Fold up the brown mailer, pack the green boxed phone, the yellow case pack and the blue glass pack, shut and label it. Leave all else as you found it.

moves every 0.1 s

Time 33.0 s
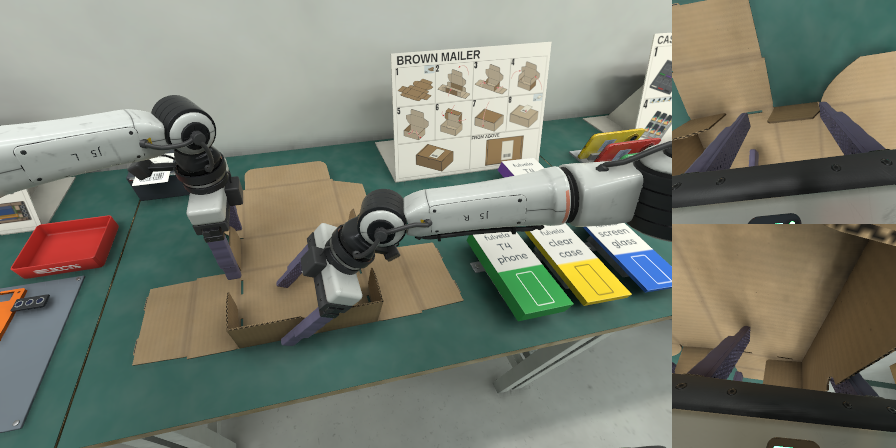C547 R474627318443581490520502402100e583548312 L448617344500600501480499598106e399537289

L503489488499500500496e495491497
L503489485e494492496
L503490484
L503492482
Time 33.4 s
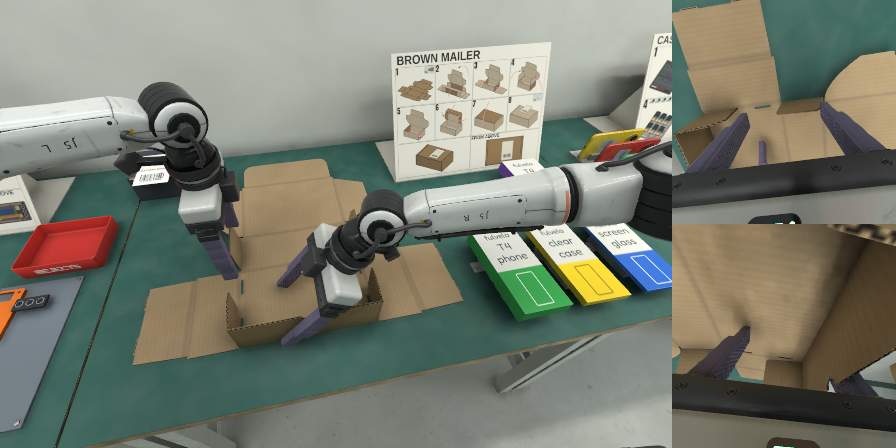C547 R474627318443581490520502402100e583549312 L449610340499600504480496598105e396532288

L504495480
L504498479495500499480
L504501479495500499470
L504505477
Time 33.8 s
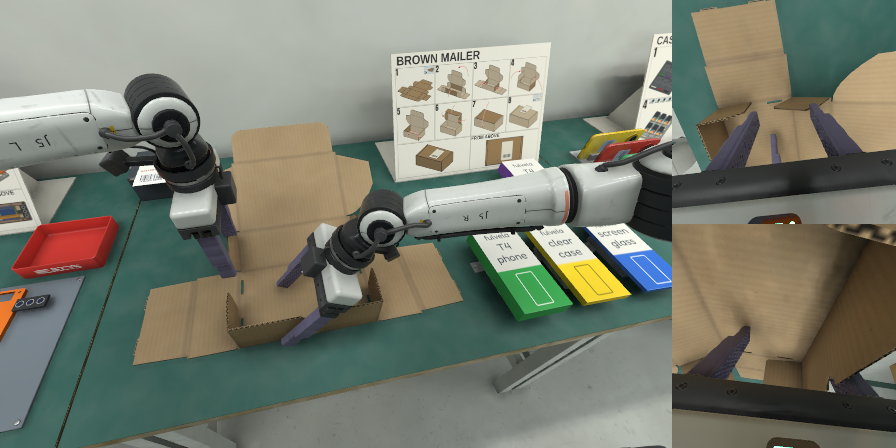C547 R474627318443581490520502402100e583549313 L451606334499600505479495598076e393530286

L503508478
L503510478
L503511478
L503513480
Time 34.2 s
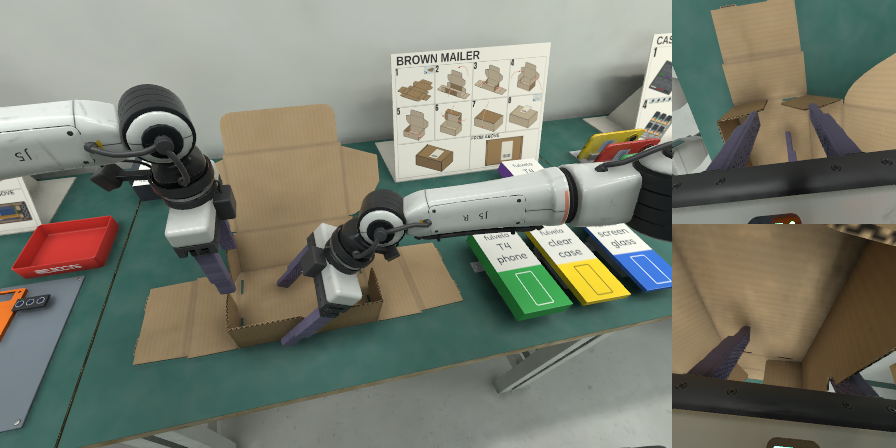C547 R474627318443581490520502402100e583549313 L452606327499600504480496598075e391529284

L502513484
L501513487
L501513490
L500514493
